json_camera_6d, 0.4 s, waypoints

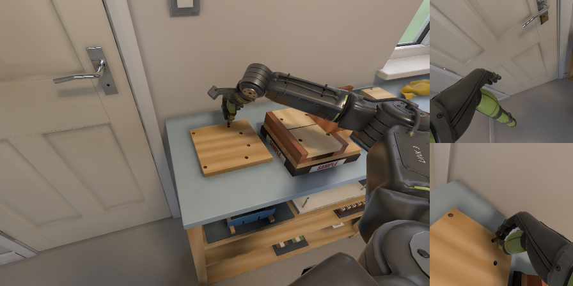R 51 -87 681, -1 68 73, -30 -70 65, 2, tips 15 39 124, 23 58 125, 6 55 125, -10 41 61, -21 40 55. L -499 19 264, 0 73 69, 45 61 -65, 96, tips 15 12 123, 21 -106 124, 4 -106 125, -13 -107 122, -28 -104 102. Base. Camera 463, 0 -73 -69
{"right": {"position": [0.051, -0.087, 0.681], "rotation": [-0.955, 0.207, -0.211, -0.296, -0.699, 0.652], "gripper": 0.002, "thumb": [0.015, 0.039, 0.124], "index": [0.023, 0.058, 0.125], "middle": [0.006, 0.055, 0.125], "ring": [-0.010, 0.041, 0.061], "little": [-0.021, 0.040, 0.055]}, "left": {"position": [-0.499, 0.019, 0.264], "rotation": [0.893, -0.308, 0.329, 0.450, 0.612, -0.650], "gripper": 0.096, "thumb": [0.015, 0.012, 0.123], "index": [0.021, -0.106, 0.124], "middle": [0.004, -0.106, 0.125], "ring": [-0.013, -0.107, 0.122], "little": [-0.028, -0.104, 0.102]}, "base": [0.000, 0.000, 0.000]}

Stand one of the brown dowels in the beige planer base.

{"right": {"position": [0.053, -0.081, 0.686], "rotation": [-0.955, 0.197, -0.221, -0.295, -0.711, 0.638], "gripper": 0.000, "thumb": [0.016, 0.042, 0.123], "index": [0.024, 0.056, 0.124], "middle": [0.006, 0.054, 0.125], "ring": [-0.010, 0.041, 0.061], "little": [-0.021, 0.040, 0.054]}, "left": {"position": [-0.499, 0.019, 0.264], "rotation": [0.893, -0.308, 0.329, 0.450, 0.613, -0.649], "gripper": 0.096, "thumb": [0.015, 0.012, 0.123], "index": [0.021, -0.106, 0.124], "middle": [0.004, -0.106, 0.125], "ring": [-0.013, -0.107, 0.122], "little": [-0.028, -0.104, 0.102]}, "base": [0.000, 0.000, 0.000]}
